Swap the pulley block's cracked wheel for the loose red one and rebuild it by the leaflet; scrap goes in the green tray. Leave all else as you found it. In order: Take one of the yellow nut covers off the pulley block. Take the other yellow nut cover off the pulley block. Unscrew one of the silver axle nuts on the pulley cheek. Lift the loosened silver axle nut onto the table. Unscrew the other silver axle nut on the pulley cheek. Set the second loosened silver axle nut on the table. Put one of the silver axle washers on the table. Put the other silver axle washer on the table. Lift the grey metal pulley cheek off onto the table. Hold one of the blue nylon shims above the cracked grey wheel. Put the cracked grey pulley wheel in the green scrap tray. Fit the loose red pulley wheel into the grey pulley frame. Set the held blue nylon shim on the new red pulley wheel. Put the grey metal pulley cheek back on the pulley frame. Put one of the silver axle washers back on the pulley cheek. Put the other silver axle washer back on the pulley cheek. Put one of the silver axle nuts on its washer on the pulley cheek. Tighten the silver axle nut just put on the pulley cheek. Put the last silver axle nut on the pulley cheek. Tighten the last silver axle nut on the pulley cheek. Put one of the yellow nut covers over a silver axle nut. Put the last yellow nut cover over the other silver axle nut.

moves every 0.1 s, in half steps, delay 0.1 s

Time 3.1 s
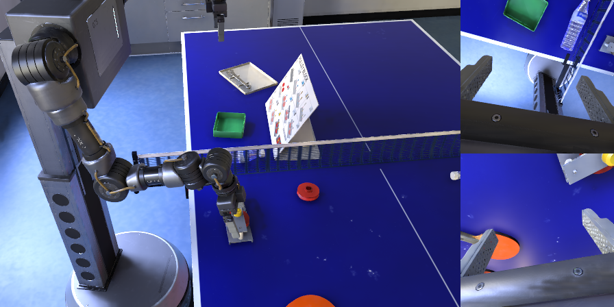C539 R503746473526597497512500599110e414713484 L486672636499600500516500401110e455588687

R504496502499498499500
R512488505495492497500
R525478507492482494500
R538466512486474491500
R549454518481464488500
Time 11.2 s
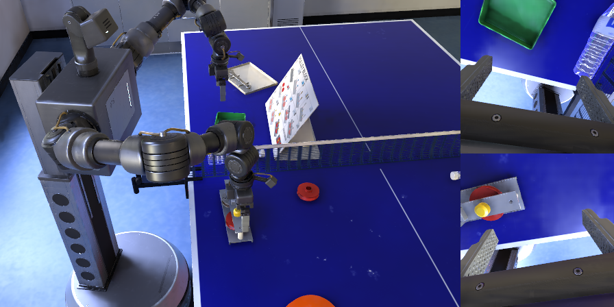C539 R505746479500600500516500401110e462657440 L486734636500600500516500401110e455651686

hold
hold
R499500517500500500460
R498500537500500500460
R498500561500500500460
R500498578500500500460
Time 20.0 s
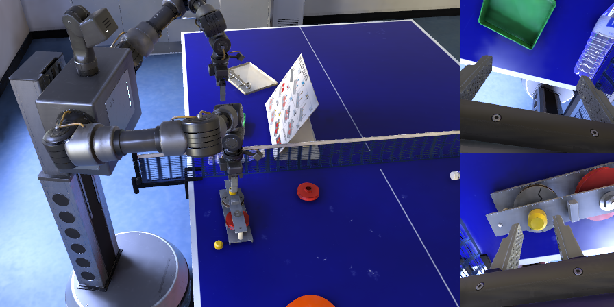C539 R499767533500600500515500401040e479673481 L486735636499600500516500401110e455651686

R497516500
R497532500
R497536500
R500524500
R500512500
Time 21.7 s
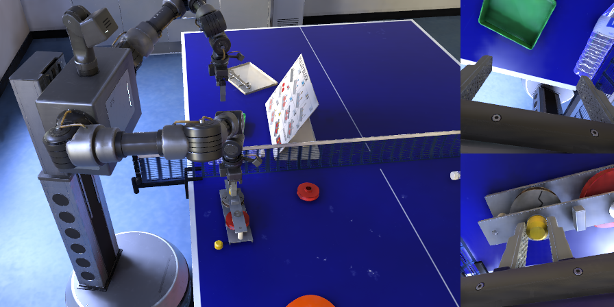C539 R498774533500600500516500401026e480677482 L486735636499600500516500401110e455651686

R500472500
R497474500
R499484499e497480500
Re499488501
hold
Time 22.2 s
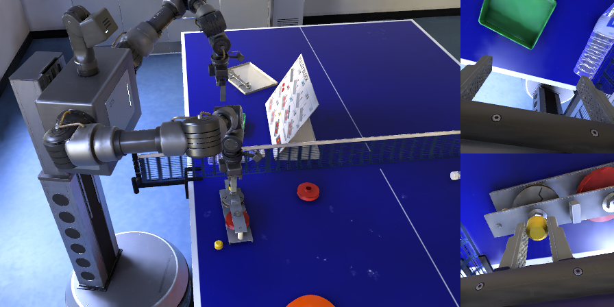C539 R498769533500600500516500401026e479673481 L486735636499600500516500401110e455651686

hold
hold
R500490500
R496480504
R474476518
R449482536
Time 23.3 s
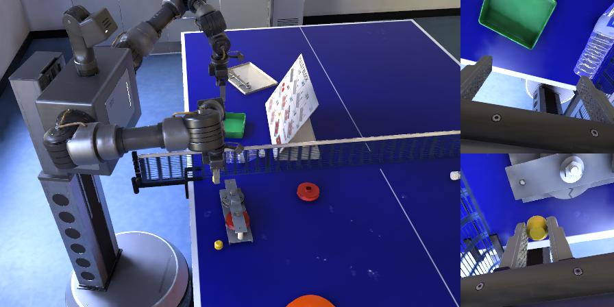C539 R480774547500600500516500401026e480680493 L486735637499600500516500401110e455651686

R481582512
R493560504
R497536500
R500516500
R500506500501500499514
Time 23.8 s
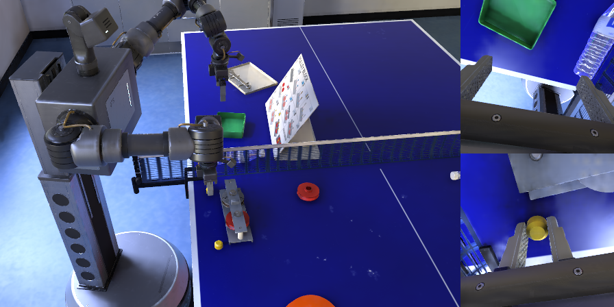C539 R476789549500600500516500401026e480691496 L486735636499600500516500401110e455651686

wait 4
R500500500
hold
hold
R500492500e501488507
R500484500
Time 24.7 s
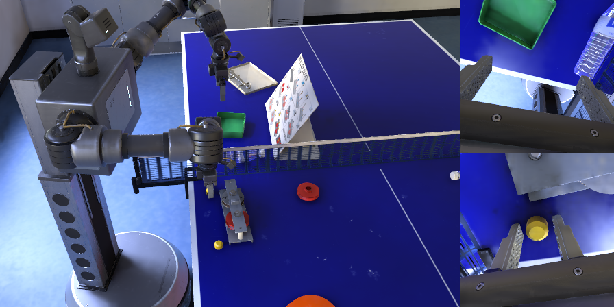C539 R477790549500600501516501401040e480691496 L486735636499600500516500401110e455651686

R500470500
R499458499500506500488
R503448497499532501500
R509442492499560501500
R518440487500586500500e500450479
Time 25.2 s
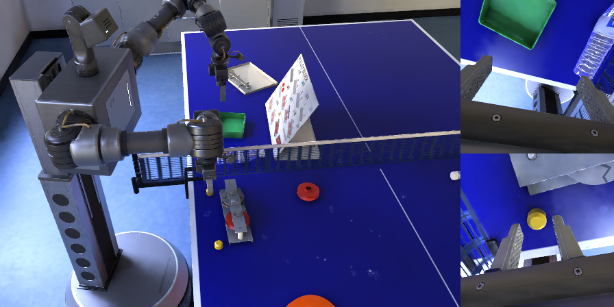C539 R477780549500600500502500400029e480683494 L486735636499600500516500401110e455651686

R526444482500602500500e498448477
R534450475500610500500e497450473
R540458470500610500500e496458471
R547466466500610500500e497478467
R553474463500610500500e496474469
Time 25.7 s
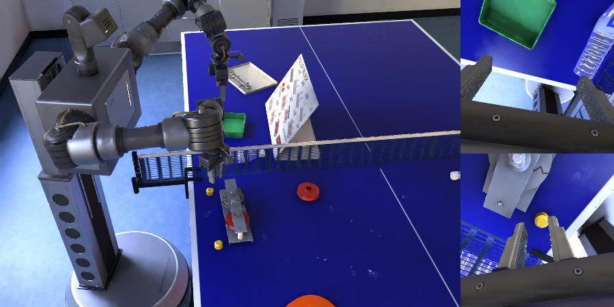C539 R485767543501600500423501436028e479672487 L486735636499600500516500401110e455651686

R553486460501610501500e497486470
R553496460500608500500e499500472
R541510468500598500500
R528520480500580500500e502520487
R515520489500548500500e501508499
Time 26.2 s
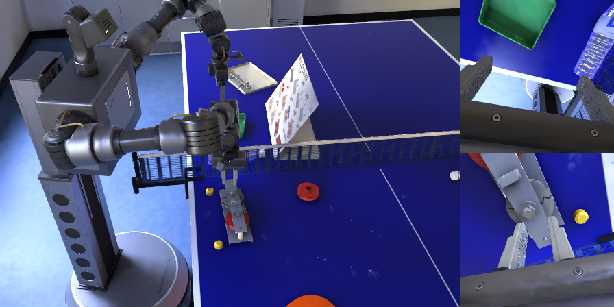C539 R497766534500600500402500522028e479673481 L486735636499600500516500401110e455651686

R504516496e500496506
Re500496506
R499502501500500500500
hold
hold
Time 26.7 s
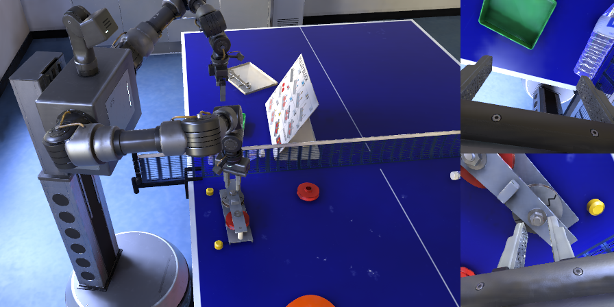C539 R498769533500600500407500536028e479673481 L486735637499600500516500401110e455651686

hold
R499514499
R499528499
R500530497
R501520499
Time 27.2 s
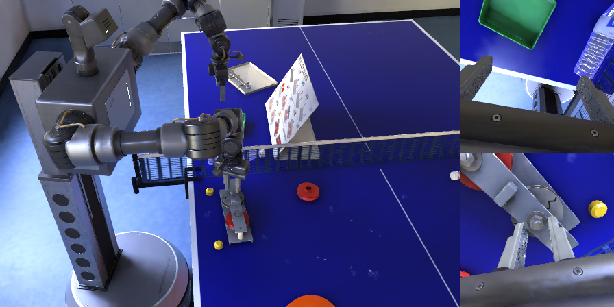C539 R498773533500600500407500536028e480676482 L486735636499600500516500401110e455651686

hold
R497504500
hold
R500500500500500500481
hold
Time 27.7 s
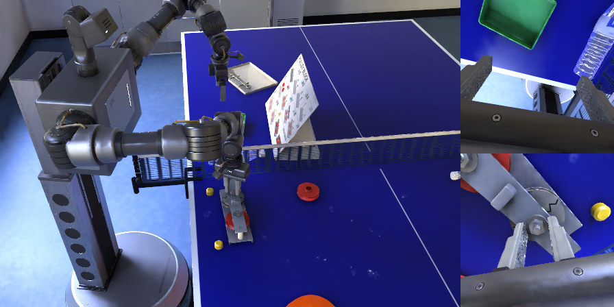C539 R498774533500600500407500536023e480677482 L486735636499600500516500401110e455651686

hold
hold
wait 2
R500500500500456500500
R500500500500412500500
R500500500500388500500e496468514
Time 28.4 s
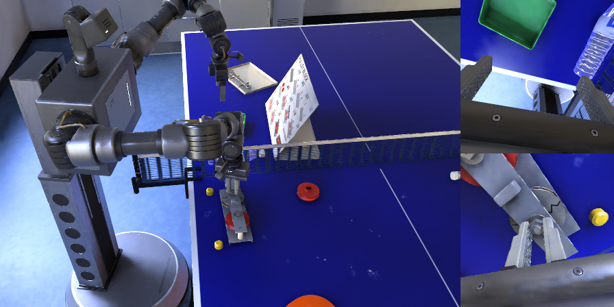C539 R498774533500600500400500509016e480676482 L486735636499600500516500401110e455651686

R500500500499386499500
R500500500499388499500
R500500500500388500500
R500500500500388500500
R500500500500388500500e495470518
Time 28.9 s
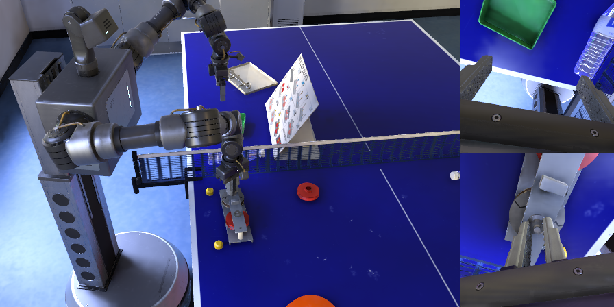C539 R498774533500600500438500421016e479669486 L486735636500600500516500401110e455651686

R500500500500386500500e496478514
R500500500500386500500
R500500500500386500500e500500500
R500500500500388500500
R500500500500388500500e502508496
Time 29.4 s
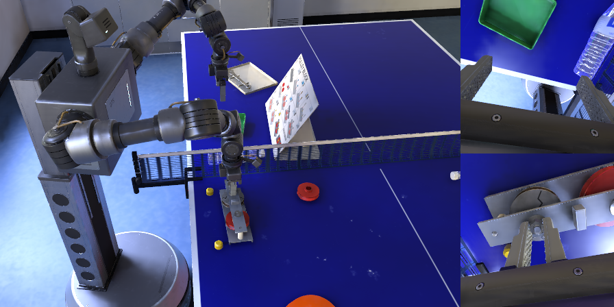C539 R498774533500600500532500405016e478666489 L486735636499600500516500401110e455651686

R500500500500386500500
R500500500500388500500e500500497
R500500500500386500500
R500500500500386500500e500502494
R500500500500386500500e500502494
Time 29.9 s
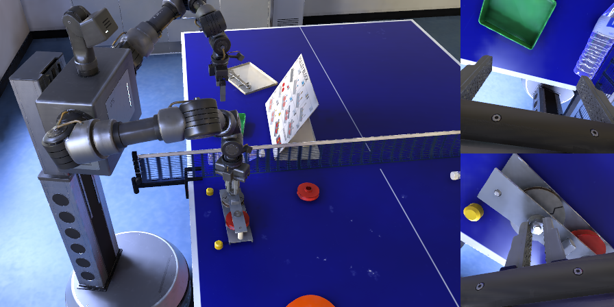C539 R498774533500600500597500475016e478665489 L486735636499600500516500401110e455651686

R500500500500388500500e502508493
R500500500500388500500
R500500500500386500500e500500500
R500500500500390500500
R500500500500408500500
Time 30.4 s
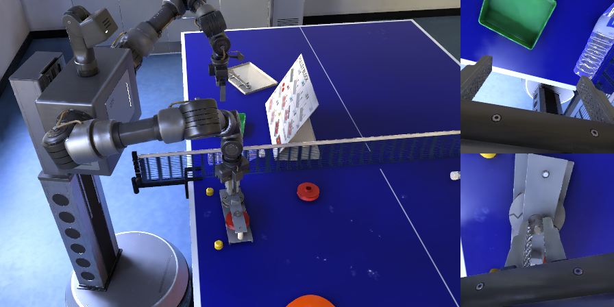C539 R498774533500600500575500566016e478665489 L486735636499600500516500401110e455651686

R500500500500432500511
R500500500500464500500
hold
hold
R500500500500500500500
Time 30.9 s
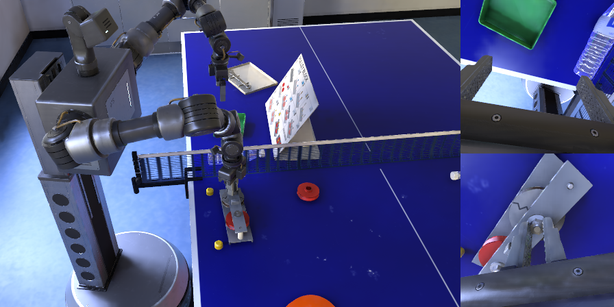C539 R498774533500600500550500586016e477663490 L486735636499600500516500401110e455651686

hold
hold
hold
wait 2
R500498500500546500500
R500498500500594500500
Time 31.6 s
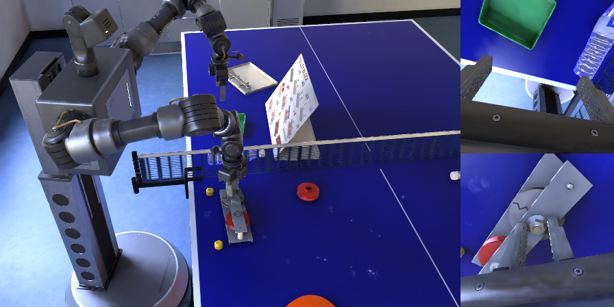C539 R498774533500600500559500581027e478664490 L486735636499600500516500401110e455651686

R499500499500618500500
R499502499500618500500
R499502499500620500500
R500500500500620500500
R500500500500620500500
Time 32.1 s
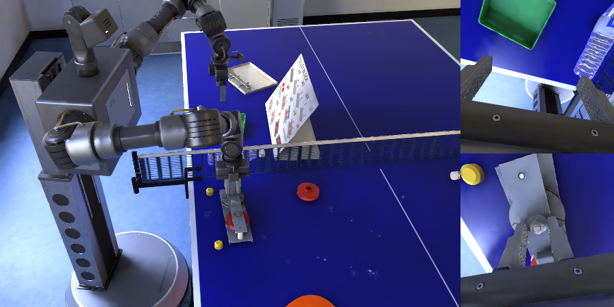C539 R498774533500600500600500490027e479672484 L486735636499600500516500401110e455651686

R501500499500620500500
R499500499500620500500
R499500499500620500500e502522490
R500500500500620500500
R500500500500618500500
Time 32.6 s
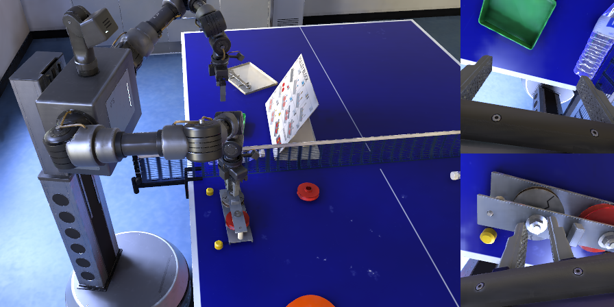C539 R498774533500600500541500409027e480678481 L486735636499600500516500401110e455651686

R500500500500618500500e500510500
R500500500500618500500
R500500500500620500500e500494503
R499500501500620500500
R500498500500618500500e500490503
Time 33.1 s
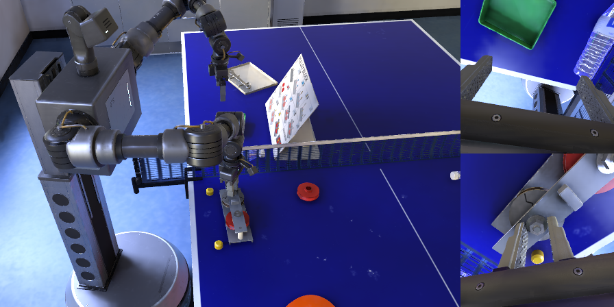C539 R498774533500600500450500413027e480680480 L486735636499600500516500401110e455651686

R499500499500618500500
R500500500500618500500e500496500
R499502501500620500500e500500503
R500498500500620500500e500494500
R500498500500620500500e500500500
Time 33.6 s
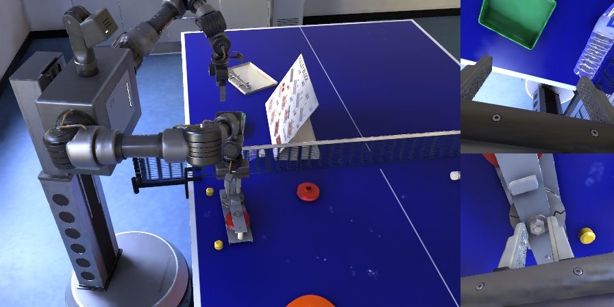C539 R498774533501600500400501499027e480680481 L486735636499600500516500401110e455651686

R500500500500620500500e500496506
R499502499500616500500e500500503
R500500500500598500500
R500500500501570501500
R500500500501540501500
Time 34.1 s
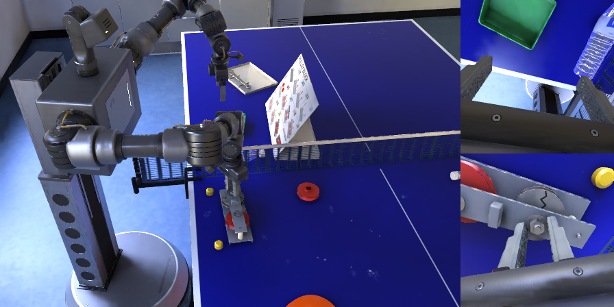C539 R498774533500600500445500583027e480681481 L486735636499600500516500401110e455651686

hold
hold
R499500499500500500482
hold
hold
hold
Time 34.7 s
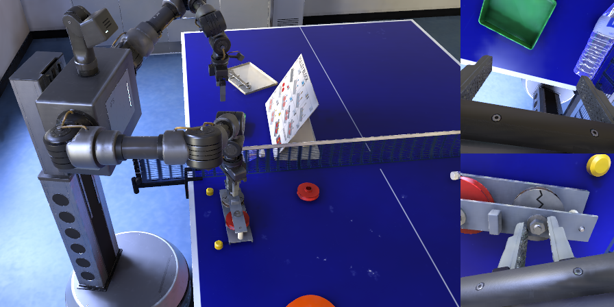C539 R498774533500600500451500587022e480682480 L486735636499600500516500401110e455651686

hold
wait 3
R500500500499452499500e499484511
R500500500499406499500
R500500500500384500500
R500500500500382500500e498470513
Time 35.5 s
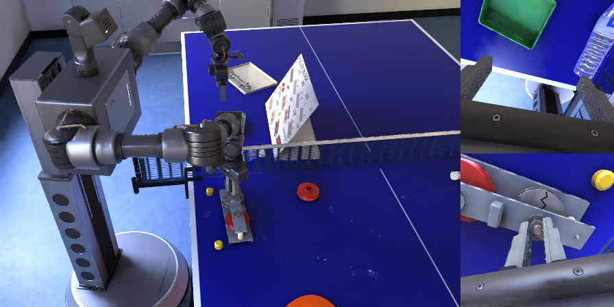C539 R498774533500600500420500560016e480678481 L486735636499600500516500401110e455651686

R500500500500380500500
R500500500500380500500
R500500500500382500500
R500500500500382500500e496470520
R500500500500382500500
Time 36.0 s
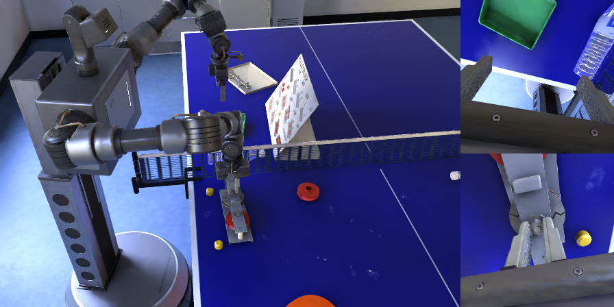C539 R498774533500600500408500461016e479671485 L486735636499600500516500401110e455651686

R500500500500382500500
R500498500500380500500
R500498500500380500500e497484511
R500498500501380499500
R500498500501382499500e500500500
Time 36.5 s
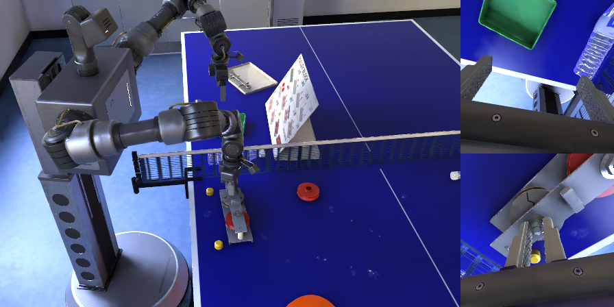C539 R498774533500600500486500401016e478666488 L486735636499600500516500401110e455651686

R500498500500382500500
R500498500500382500500e500500500
R500498500500382500500e500502494
R500498500500380500500
R500498500500380500500e500498500
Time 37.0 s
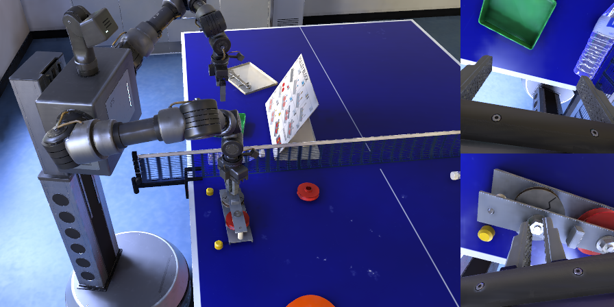C539 R498774533500600500578500438016e478665489 L486735636499600500516500401110e455651686

R500498500500380500500
R500498500500382500500e500502494
R500498500500382500500e500504494
R500498500500382500500e500504494
R500498500500386500500
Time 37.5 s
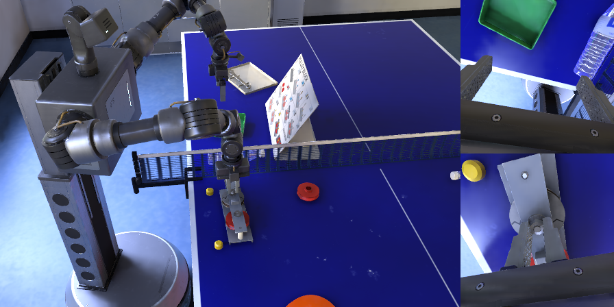C539 R498774533500600500593500536016e478666488 L486735636499600500516500401110e455651686

R500500500500404500500
R500500500500428500511
R500500500500460500500
hold
hold
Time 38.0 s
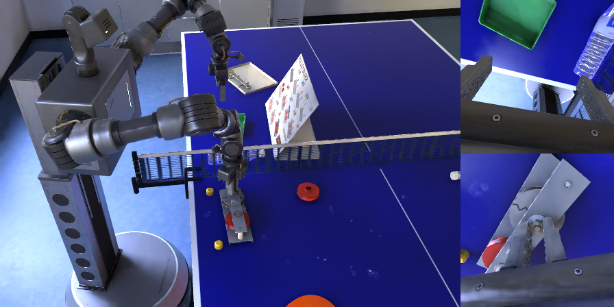C539 R498774533500600500553500585027e477663490 L486735636499600500516500401110e455651686

hold
R499498499500500500500
hold
hold
hold
R500500500500546500500
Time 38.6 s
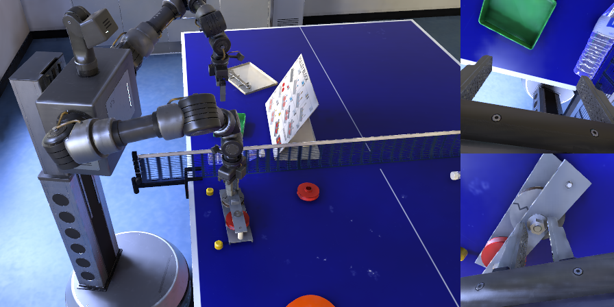C539 R498773533500600500553500585027e477663490 L486735636499600500516500401110e455651686

R500500500500594500500
R501500499500618500500
R501502499500618500500
R500500500500620500500
R499500501500620500500
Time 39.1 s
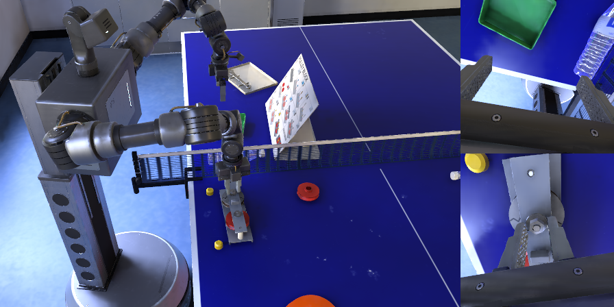C539 R498774533500600500600500508027e479670485 L486735636499600500516500401110e455651686

R499500499500620500500
R499500499500618500500
R500500500500620500500e503526492
R500500500500620500500
R500500500500620500500
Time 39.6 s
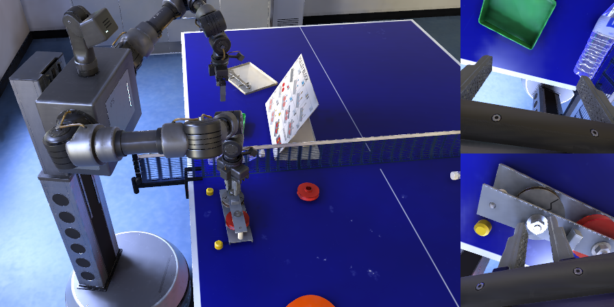C539 R498773533500600500556500417027e480677482 L486735636499600500516500401110e455651686

R499502499500618500500
R500500500499618499500e500504500
R500500500500618500500
R500498500500620500500e500492503
R499500499500620500500e500498503
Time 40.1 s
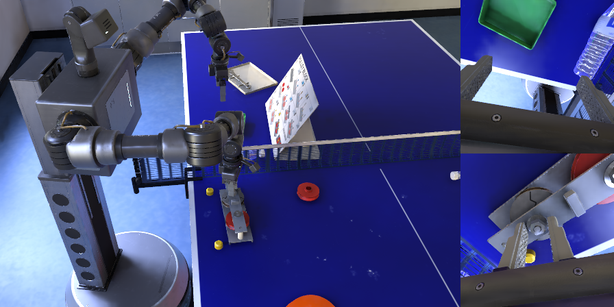C539 R498773533500600500457500410027e480680480 L486735636500600500516500401110e455651686

R500500500500620500500e500490506
R499502501500620500500
R500498500500618500500e500500500
R499500499500618500500e500500500
R500498500500618500500e500494503
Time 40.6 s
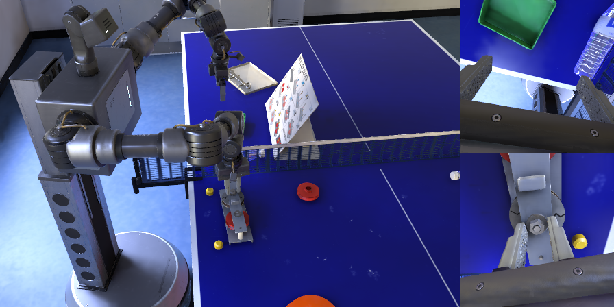C539 R498774533501600500402500482027e480680481 L486735636499600500516500401110e455651686

R499500501501620501500e500500500
R500502500501620501500e500504497
R500500500500616500500e500500500
R500500500500596500500
R499498499500572500500
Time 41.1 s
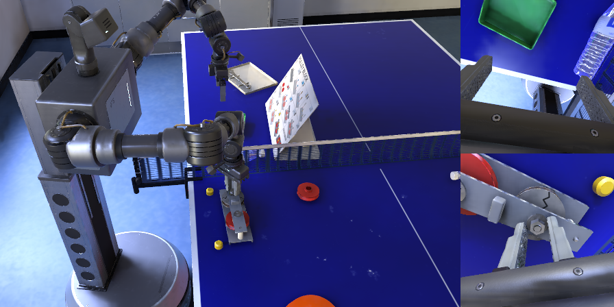C539 R498774533500600500438500579027e480680481 L486735636499600500516500401110e455651686

R499500499500540500500
hold
R500500500500502500500
R500500500500500500482
hold
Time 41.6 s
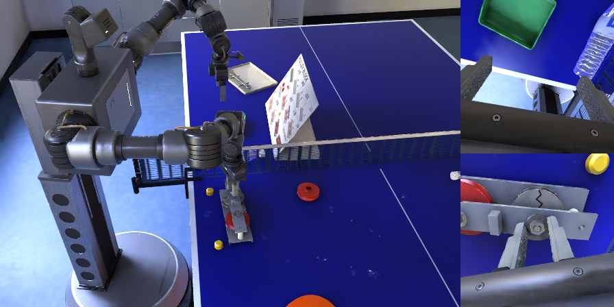C539 R498774533500600500454500589027e480681480 L486735636499600500516500401110e455651686

hold
hold
hold
hold
R500500500500454500500e500484506
R500500500500406500500
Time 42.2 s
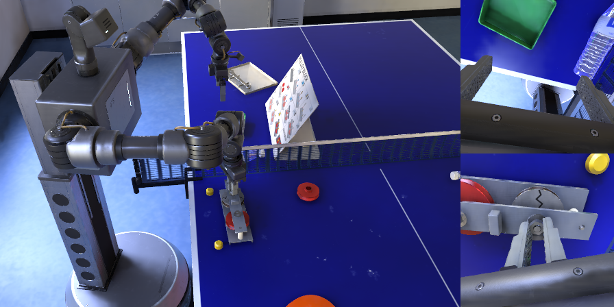C539 R498774533500600500445500583016e480680480 L486735636499600500516500401110e455651686

R500500500500382500500
R500500500500382500500e498472513
R500500500500380500500
R500500500500380500500
R500500500500380500500e496470517
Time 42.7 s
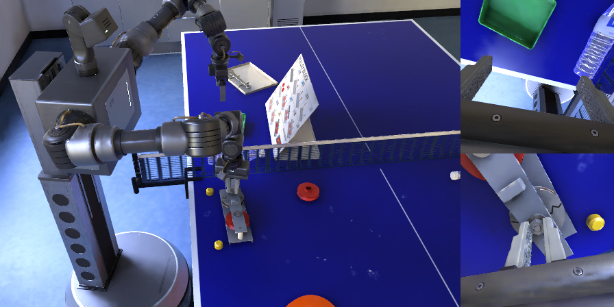C539 R498773533500600500400500495016e479674483 L486735636499600500516500401110e455651686

R500500500500378500500
R500500500499380499500
R500500500499380499500e495472521
R500500500500380500500
R500500500500380500500e497484511
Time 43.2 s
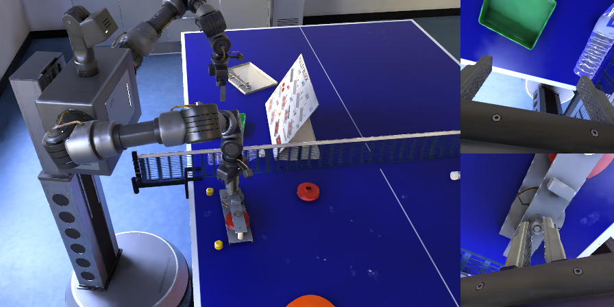C539 R498773533500600500446500416016e478667487 L486735636499600500516500401110e455651686

R500500500500380500500e498492504
R500500500500382500500e500498500
R500500500500382500500e500502497
R500500500500382500500e500500500
R500500500500380500500e500500500
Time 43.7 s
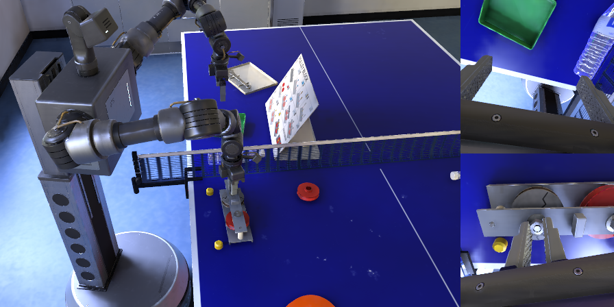C539 R498773533500600500554500416016e478665488 L486735636499600500516500401110e455651686

R500500500500378500500e500498503
R500500500500380500500e500502497
R500500500500382500500e500500500
R500500500500382500500e500502497
R500500500500380500500
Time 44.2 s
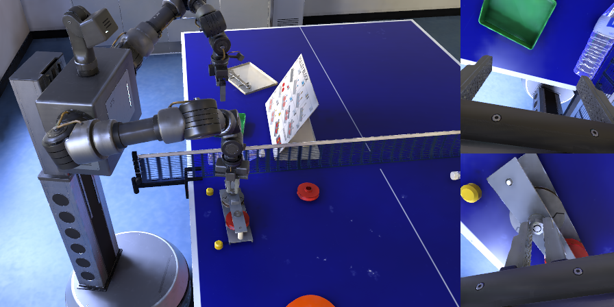C539 R498773533500600500600500505016e478665488 L486735636499600500516500401110e455651686

R500500500500380500500e500498500
R500500500500384500500
R500500500500404500500
R500500500500428500511
R500500500500460500500
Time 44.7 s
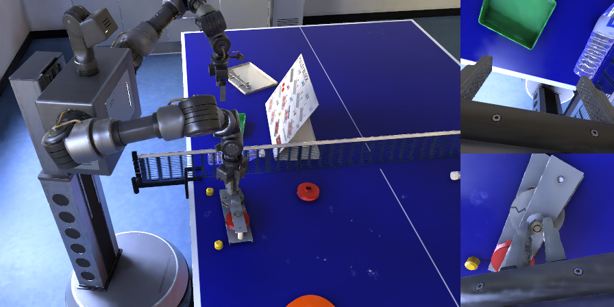C539 R498773533500600500559500581016e477663490 L486735636499600500516500401110e455651686

hold
hold
hold
hold
R500498500500546500500
R500500500500592500500
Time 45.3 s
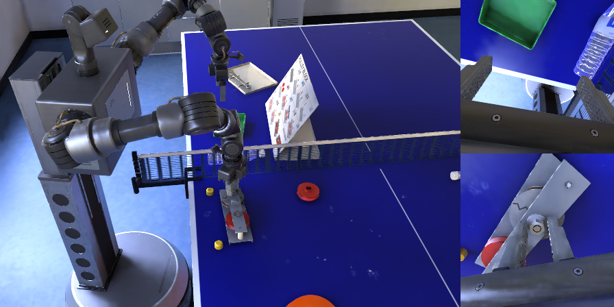C539 R498773533500600500555500583027e477663490 L486735636499600500516500401110e455651686

R500500500500618500500
R499502499500620500500
R499500499500620500500
R500500500500618500500
R500500500500620500500
